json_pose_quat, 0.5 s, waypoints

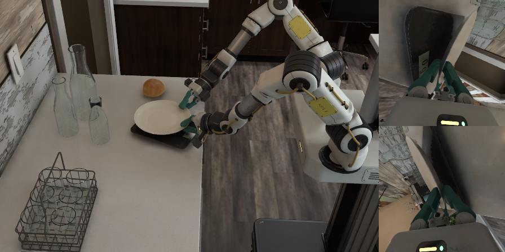R 555 -96 50, 63 62 -47, -34 -32 -88, 3. L 542 13 49, 77 -44 -47, 41 -23 88, 2. Camera 484 1162 964, 3 -78 -62, -100 -5 1
{"right": {"position": [0.555, -0.096, 0.050], "rotation": [0.477, -0.790, 0.332, -0.195], "gripper": 0.003}, "left": {"position": [0.542, 0.013, 0.049], "rotation": [0.445, 0.740, 0.433, 0.257], "gripper": 0.002}}

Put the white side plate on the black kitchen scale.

{"right": {"position": [0.556, -0.096, 0.043], "rotation": [0.460, -0.800, 0.334, -0.192], "gripper": 0.018}, "left": {"position": [0.542, 0.012, 0.044], "rotation": [0.433, 0.750, 0.433, 0.250], "gripper": 0.016}}
